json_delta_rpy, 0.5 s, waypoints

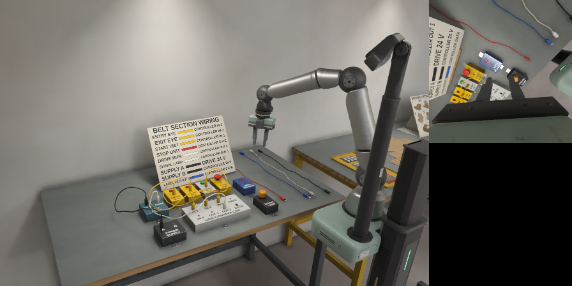R 459 236 245, -5 8 -100, -80 -60 -1, 36. Base. Camera -738 1179 882, 79 -47 -39, -50 -87 3

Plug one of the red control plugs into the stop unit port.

{"arm": {"position": {"x": 119.6, "y": -72.8, "z": -24.6}, "rotation": {"roll": 15.1, "pitch": 10.9, "yaw": -31.9}}, "base": {"forward": 0.0, "left": 0.2, "turn_left": 0.0}}
